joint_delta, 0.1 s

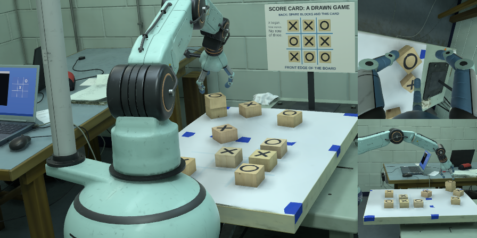R joints -22 63 47 18 38 17, 726 358 127, 37 38 -85, 93 -18 32, 86, tips 0 -51 147, 44 25 147, -45 26 147. Torso joints 322. Base. Camera -882 -836 657, 73 61 -31, 62 -78 -10

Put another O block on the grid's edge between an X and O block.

R497505496497487511500t500501500i500500500m500500500 B500500500
